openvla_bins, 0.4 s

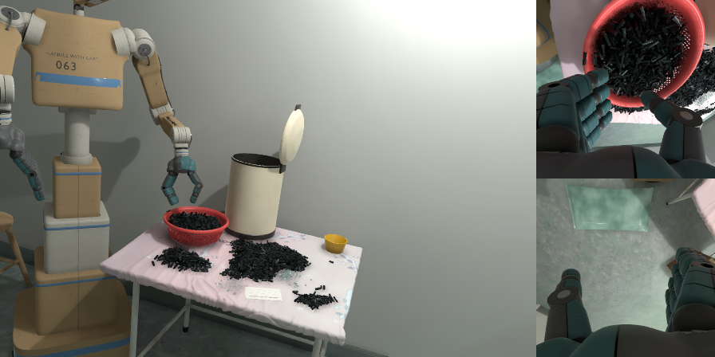R -720 25 1140, -14 95 27, 87 -1 49, 156, tips 0 -96 181, 43 93 184, 14 93 184, -14 93 184, -43 93 184. L -359 83 1795, 4 100 4, 100 -4 3, 53, tips 0 41 180, 43 -38 184, 14 -38 184, -14 -38 184, -43 -38 184. Camera 1472, 13 -95 -27

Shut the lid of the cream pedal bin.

127 128 128 128 128 128 255 128 128 128 128 128 128 128 128 128 128 128 128 128 128 128 84 131 135 128 128 128 87 128 128 128 128 128 128 128 128 128 128 128 128 128 128 128
